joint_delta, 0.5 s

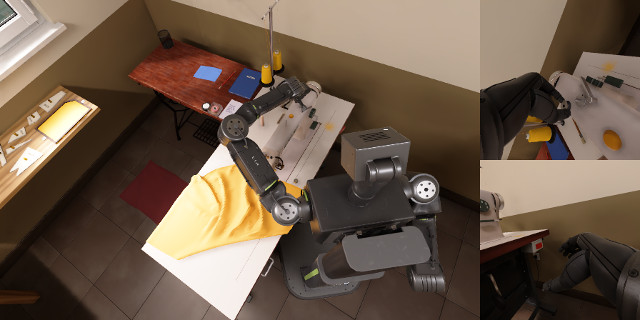R joints -60 -2 16 124 -39 20 100, 251 -252 735, 70 49 -53, 70 -62 36, 64, tips 13 1 105, 17 78 105, 3 77 106, -11 78 102, -23 79 90. L joints 118 30 -111 97 91 -46 8, 575 39 1023, 25 16 -95, -54 84 0, 7, tips 13 -24 105, 13 -52 106, 5 -37 56, -8 -35 50, -18 -34 45. Torso joints 647. Base. Camera -173 287 1945, 47 5 -88, -13 -98 -12

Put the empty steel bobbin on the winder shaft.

Rt500500500i500500500m500500500r500499500l500500500 L506495498525480500539493t501494499i501506499m500500500l500500500 B500500500
